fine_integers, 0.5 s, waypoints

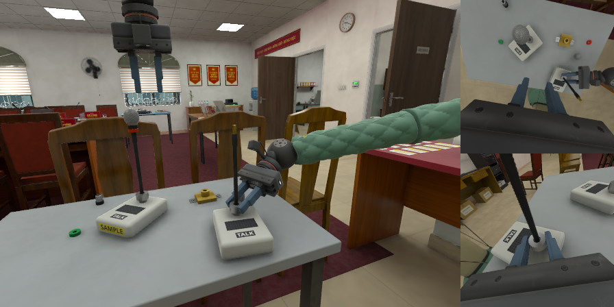R 670 102 65, -41 81 -42, 89 46 1, 31. L 740 276 344, 0 0 -100, 0 -100 0, 34. Camera 205 247 316, 93 -27 -25, -28 -96 -3
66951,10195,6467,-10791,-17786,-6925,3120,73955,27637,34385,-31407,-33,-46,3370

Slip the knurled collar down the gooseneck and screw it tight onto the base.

66454,10230,6514,-16501,-14293,-10427,2198,73951,27710,34374,-31420,-26,-39,3370
